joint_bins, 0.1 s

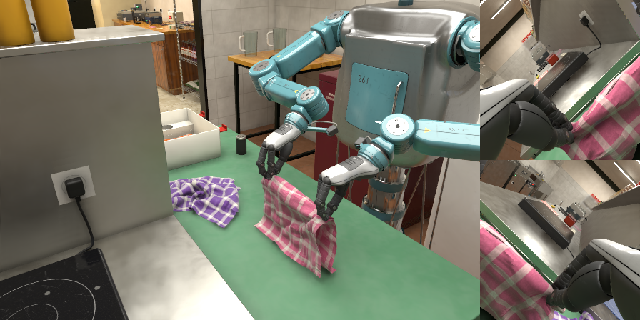R joints 69 12 -88 100 10 -83 85, 519 30 153, 30 3 -95, 95 8 31, 0, tips 13 37 125, 17 49 125, 5 49 125. L joints 50 57 -65 119 14 -58 67, 519 231 152, 31 -3 -95, -95 9 -31, 0, tips 15 -38 125, 21 -51 126, 5 -50 125. Torso joints 368. Base. Camera 999 710 601, -45 -78 -44, -86 51 -3

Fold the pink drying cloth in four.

125 128 126 131 125 126 130 1 128 128 128 128 128 128 128 128 128 123 130 127 131 123 128 131 0 128 128 128 128 128 128 128 128 128 128 128 128 128
